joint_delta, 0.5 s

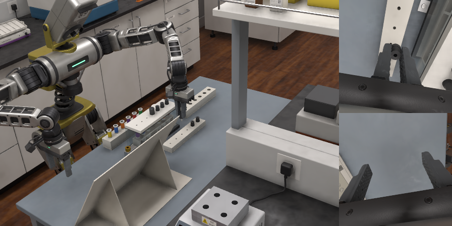R joints 121 78 -123 110 -85 86 -59, 380 -380 121, 0 0 -100, -100 0 0, 80. L joints 103 27 -109 77 -75 80 -43, 526 148 120, 0 0 -100, -100 0 0, 15. Torso joints 413. Base. Camera 1506 -1112 1071, -55 66 -51, 79 60 -7

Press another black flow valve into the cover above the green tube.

R500500500500500500500501 L562438547580543545642492 B500500500
